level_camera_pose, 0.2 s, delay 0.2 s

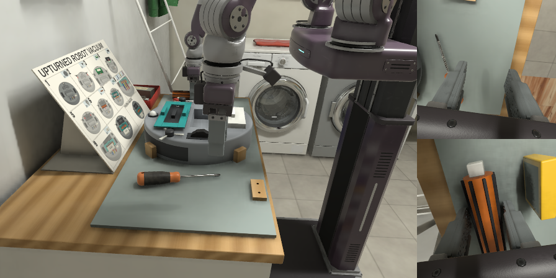R -51 405 1195, 0 100 0, 0 0 -100, 45. L 26 265 505, -1 100 0, -14 0 -99, 52. Base. Camera 436, 1 46 89, 100 -3 0
R487601549500600500500500400045 L506566376499600500486500401052 B500500500

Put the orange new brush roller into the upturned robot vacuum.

R487601549500600500500500400024
